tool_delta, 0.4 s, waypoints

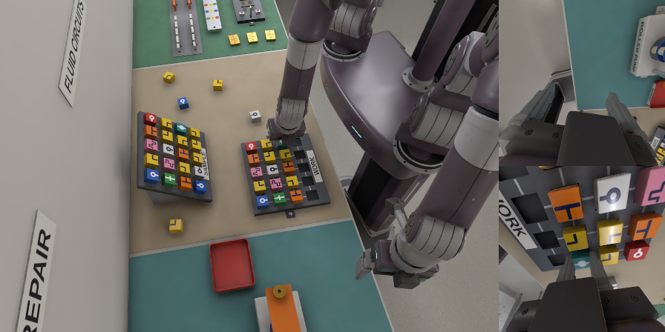R 79 834 623, -4 97 25, -99 0 -17, 29. L 255 701 194, 0 100 1, -100 0 9, 94. Base. Camera 868, -2 84 54, 100 2 0

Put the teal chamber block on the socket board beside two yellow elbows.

R501500502500500500510 L500500500 B500500500
